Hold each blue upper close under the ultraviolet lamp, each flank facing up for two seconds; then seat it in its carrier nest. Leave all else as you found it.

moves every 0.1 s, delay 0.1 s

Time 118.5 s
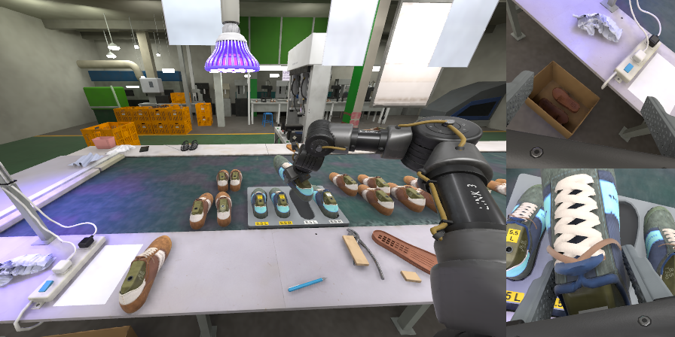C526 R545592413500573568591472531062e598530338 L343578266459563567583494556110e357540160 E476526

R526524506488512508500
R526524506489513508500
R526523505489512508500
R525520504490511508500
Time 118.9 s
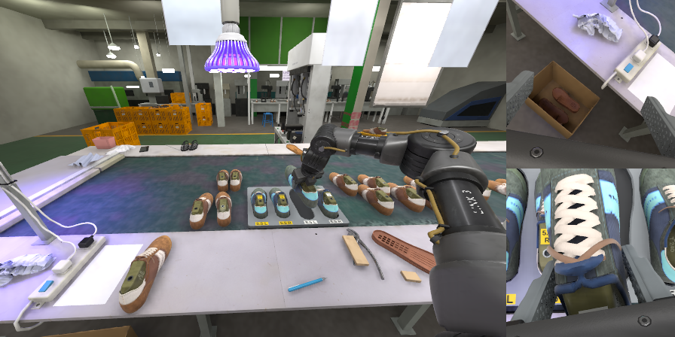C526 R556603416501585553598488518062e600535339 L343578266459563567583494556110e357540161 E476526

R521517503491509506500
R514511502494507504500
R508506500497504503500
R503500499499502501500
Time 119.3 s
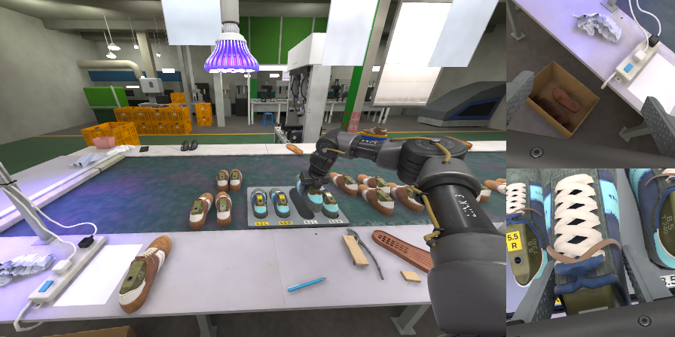C526 R564612418499591541600499505062e600540340 L343577266459563566583494556110e356540160 E476526

hold
hold
R500497499
L500500499
R500499501
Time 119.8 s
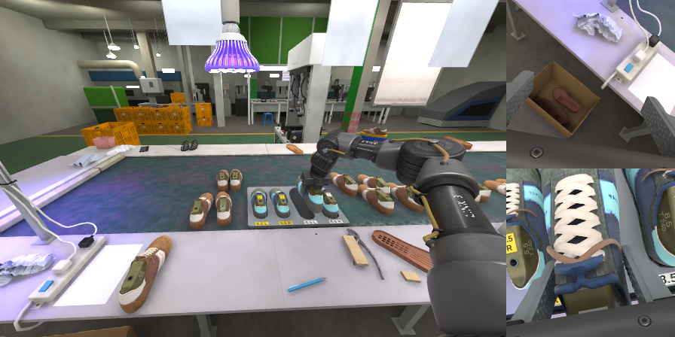C526 R566613418499592540600500503062e600540340 L343578266459563566583494556110e357540161 E476526

R500502505
R499509512
R499516520
R499523526
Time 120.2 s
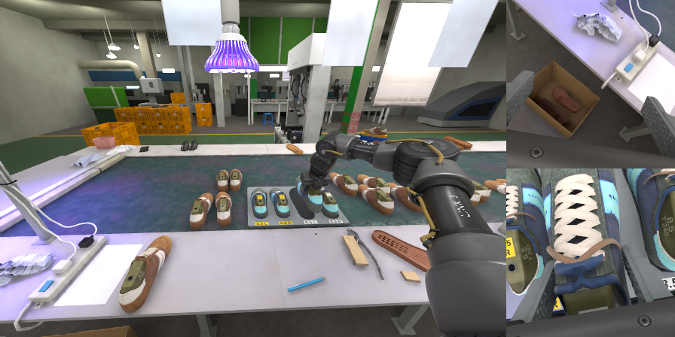C526 R565615421499592540600500503062e598542342 L343578266459563567583494556110e357540161 E476526

R498527529
R498528527
R499527521
R500523514
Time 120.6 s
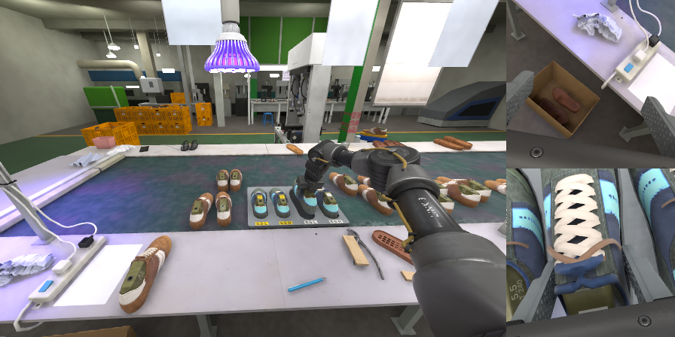C526 R565627432499592539600500503062e586549348 L343578265459563566583494556110e357540160 E476526

R500519507
R500515503
R500512500
R500507499
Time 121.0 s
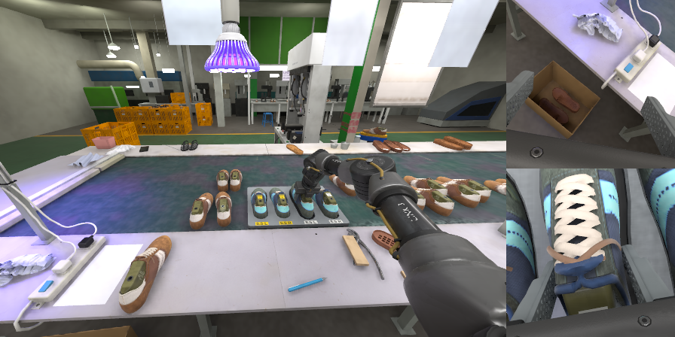C526 R565637436499592540600500503062e580556350 L343578266459563566583494556110e357540160 E476526

R500503498
R500501499500500500526
hold
hold
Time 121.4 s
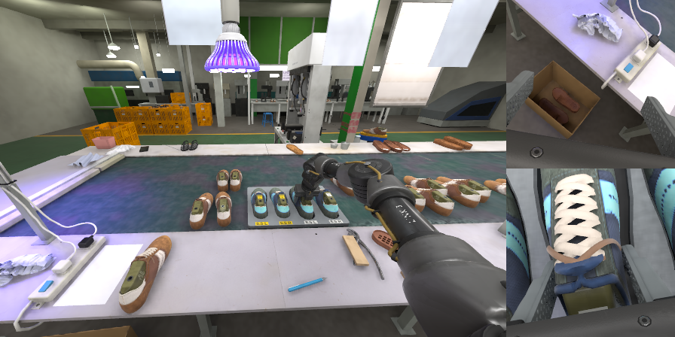C526 R565640436499592539600500503062e579558350 L343578266459563566583494556110e357540161 E476526

hold
hold
hold
hold
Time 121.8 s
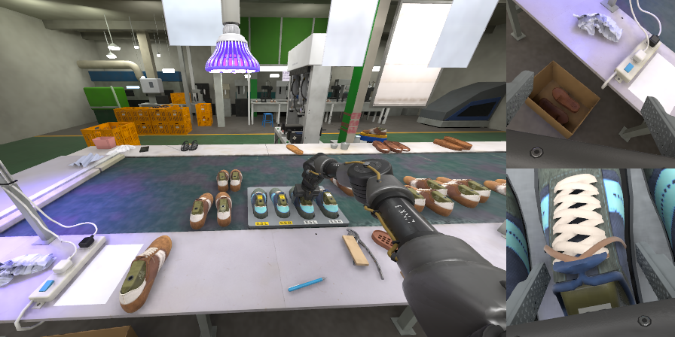C526 R565639436499592540600500503088e580558351 L343578266459563567583494556110e357540161 E476526

hold
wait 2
R500501500
R500501501
hold
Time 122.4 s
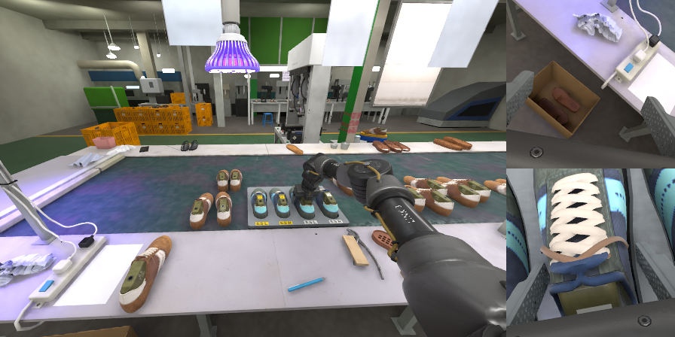C526 R565640436499592539600500503088e580558351 L343578266459563567583494556110e357540161 E476526

hold
hold
R500496499
R500492499
R500483497
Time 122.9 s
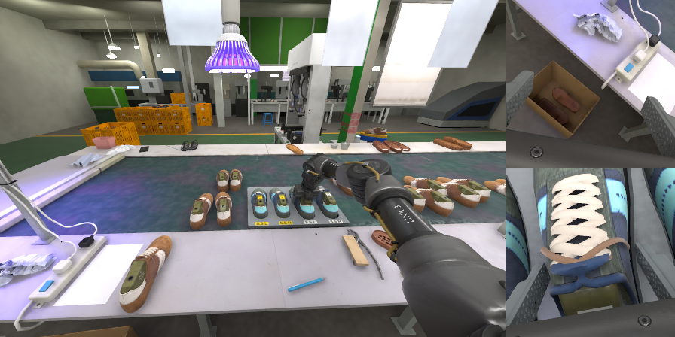C526 R565639436499592539600500503088e579558351 L343578266459563567583494556110e357540161 E476526

R500474493
R501465487
R501459482500500500522
R502457476
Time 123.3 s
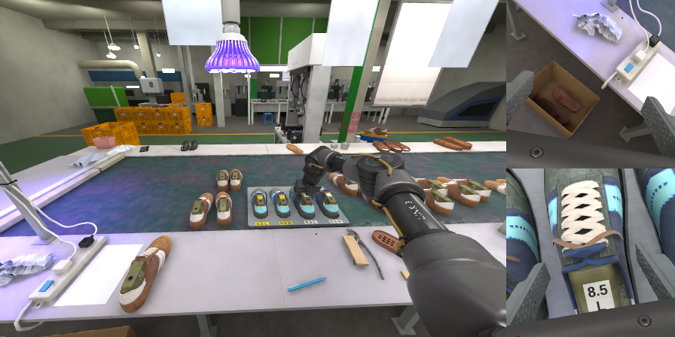C526 R565630433499592540600500503088e585552349 L343578266459563567583494556110e357540161 E476526

R502459470e529471484
R501462466
R501466462
R502468459
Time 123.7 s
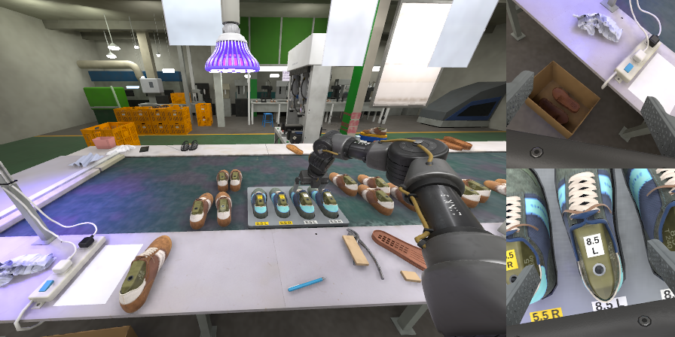C526 R565613422499592540600500503110e597540342 L343578266459563567583494556110e357540161 E476526

R503471458
R502474462e521484482
R501479468e515483484
R500485477e509487489
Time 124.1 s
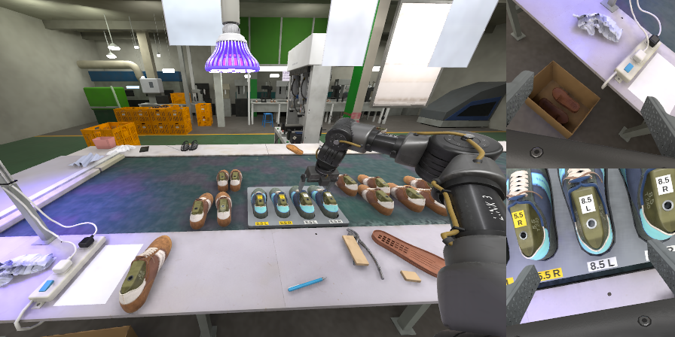C526 R566600406499591540600500503110e608535334 L343578266459563567583494556110e357540161 E476526

R500491485e506492493
R501496493e503495496
hold
hold
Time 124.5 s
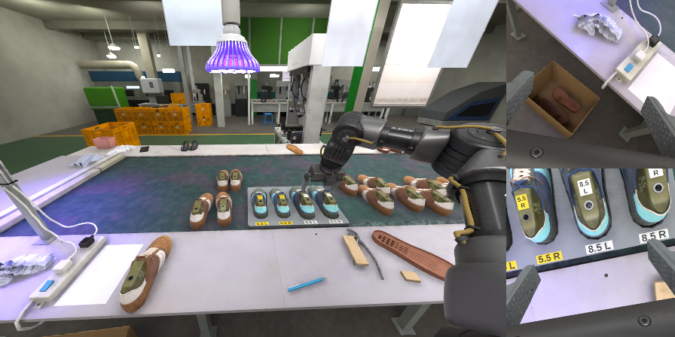C526 R566596399499592540600500503110e611531331 L343578266459563567583494556110e357540161 E476526

hold
hold
hold
hold
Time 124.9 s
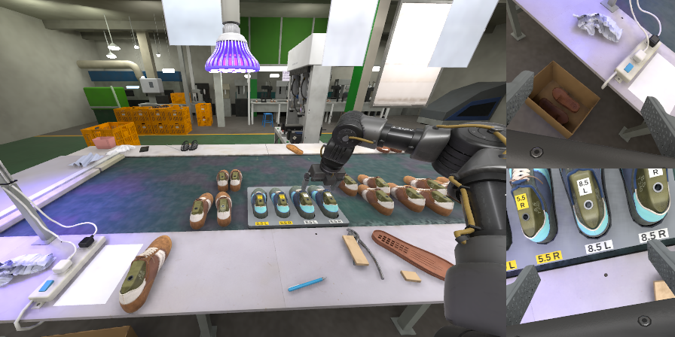C526 R566596399499592540600500503110e611530331 L343578266459563567583494556110e357540161 E476526

hold
hold
hold
hold
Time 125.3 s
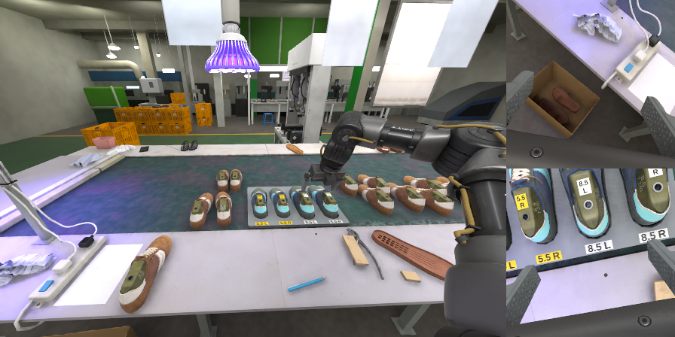C526 R566596399499592540600500503110e611531331 L343578266459563567583494556110e357540161 E476526

hold
hold
hold
hold
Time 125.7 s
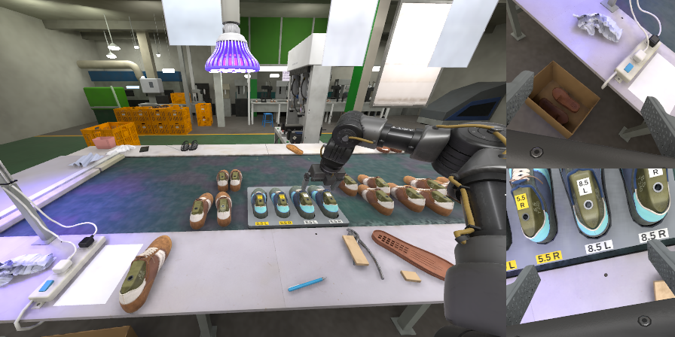C526 R566596399499592540600500503110e611531331 L343578266459563567583494556110e357540161 E476526

hold
hold
hold
hold
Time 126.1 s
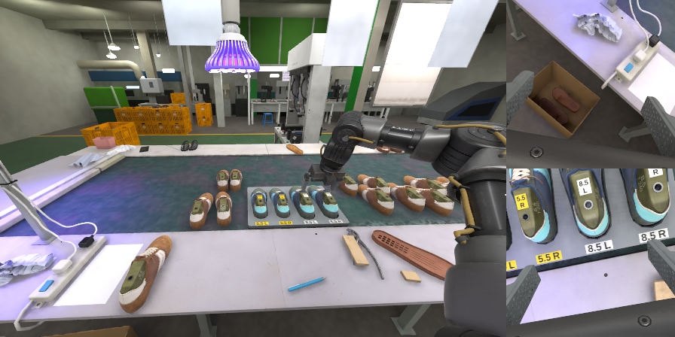C526 R566596399499592540600500503110e611531331 L343578266459563567583494556110e357540161 E476526

done
